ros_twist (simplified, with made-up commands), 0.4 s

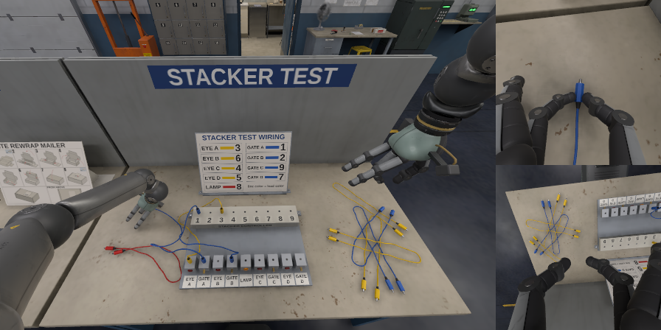R 444 -346 436, 0 0 -100, 0 100 0, 23, tips 0 -21 145, 23 103 129, 0 19 146, -23 103 129. L 630 468 31, 25 57 -79, 94 -33 6, 8, tips 0 14 144, 23 -86 141, 0 -11 145, -23 -97 133. Base. Head 0 45. Camera 138 0 791, 70 0 -71, 0 -100 0

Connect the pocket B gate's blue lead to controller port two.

right_twist: {linear: {x: -0.002, y: 0.001, z: 0.001}, angular: {x: 0.00, y: 0.00, z: 0.00}}
right_gripper: {position: 0.023}
right_thumb: {thumb_x: 0.000, thumb_y: 0.000, thumb_z: 0.000}
right_index: {index_x: 0.000, index_y: 0.000, index_z: 0.000}
right_middle: {middle_x: 0.000, middle_y: 0.000, middle_z: 0.000}
right_ring: {ring_x: 0.000, ring_y: 0.000, ring_z: 0.000}
left_twist: {linear: {x: -0.013, y: -0.052, z: 0.128}, angular: {x: -0.30, y: -0.50, z: 0.37}}
left_gripper: {position: 0.000}
left_thumb: {thumb_x: 0.000, thumb_y: 0.004, thumb_z: 0.003}
left_index: {index_x: 0.000, index_y: 0.008, index_z: 0.003}
left_middle: {middle_x: 0.000, middle_y: -0.006, middle_z: 0.003}
left_ring: {ring_x: 0.000, ring_y: 0.023, ring_z: 0.014}
cmd_vel: {linear: {x: 0.000, y: 0.000}, angular: {z: 0.000}}
head: {pan: 0.00, tilt: 0.00}
